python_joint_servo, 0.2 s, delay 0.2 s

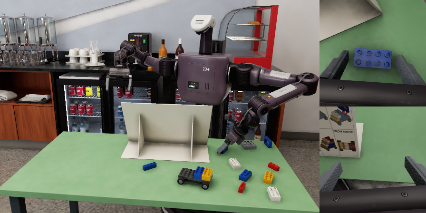R joints 90 128 -61 136 -66 29 -95, 345 -394 268, 60 28 -75, 46 -89 4, 110. L joints 69 86 -91 130 -56 14 -148, 296 193 23, -10 -55 -83, -98 18 0, 83. Torso joints 581. Base. Camera 1603 459 633, -86 -41 -29, -43 90 1
right.servo_j([1.571, 2.231, -1.063, 2.370, -1.157, 0.499, -1.650])
right.gripper.move(0.110)
left.servo_j([1.200, 1.497, -1.581, 2.272, -0.979, 0.248, -2.588])
left.gripper.move(0.083)
torso.move(0.581)
base.move(0.000, 0.000, 0.000)

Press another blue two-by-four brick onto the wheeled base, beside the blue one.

left.servo_j([1.192, 1.484, -1.585, 2.267, -0.973, 0.239, -2.588])
